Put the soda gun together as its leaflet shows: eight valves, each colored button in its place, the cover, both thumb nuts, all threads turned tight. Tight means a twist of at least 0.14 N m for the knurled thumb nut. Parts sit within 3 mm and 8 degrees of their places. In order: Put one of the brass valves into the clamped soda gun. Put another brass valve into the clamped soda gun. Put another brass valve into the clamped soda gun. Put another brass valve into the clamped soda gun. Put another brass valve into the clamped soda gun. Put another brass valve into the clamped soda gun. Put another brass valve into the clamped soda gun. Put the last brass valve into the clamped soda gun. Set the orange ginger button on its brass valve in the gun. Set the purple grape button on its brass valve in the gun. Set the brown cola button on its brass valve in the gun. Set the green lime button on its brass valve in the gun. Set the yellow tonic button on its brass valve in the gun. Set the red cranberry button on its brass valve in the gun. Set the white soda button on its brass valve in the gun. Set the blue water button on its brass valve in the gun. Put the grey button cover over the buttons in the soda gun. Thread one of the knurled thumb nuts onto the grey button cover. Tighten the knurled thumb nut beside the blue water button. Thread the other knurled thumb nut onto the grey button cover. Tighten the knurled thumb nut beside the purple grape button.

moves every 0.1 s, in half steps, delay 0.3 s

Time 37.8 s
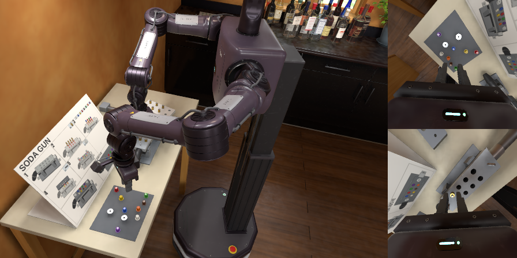C541 R461708480500600500585500553022e473608547 L460698403500600500447500585025e517599367

R518498593e515490581
R523500598e522494586
R521500601e530492590
R523502602e536494585
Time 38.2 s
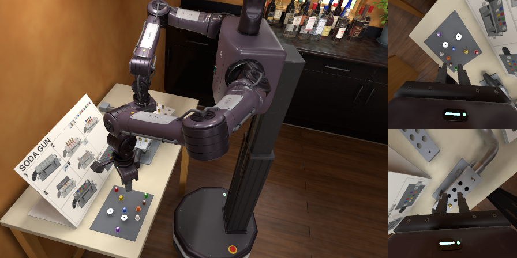C541 R463705493500600500585500553024e474604557 L461699404500600500447500585025e517598367

R521498601
R521498599
R523500600
R521500601
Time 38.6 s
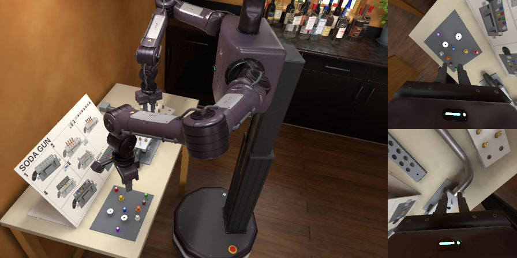C541 R467705515500600500585500553024e481603577 L460698404500600500447500585025e517598367

R520504595
R518510585
R514526567
R513546551e532530525
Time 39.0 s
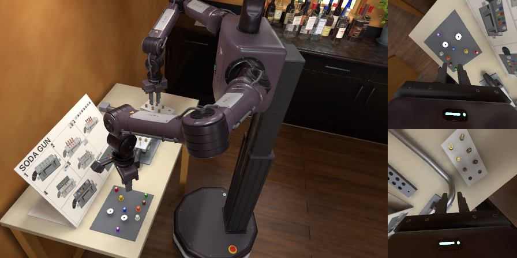C541 R472706540500600500585500553024e498603600 L461698404500600500447500585025e517598367

R507560532
R503564516
R503550506e492528495
R504532500e496524498
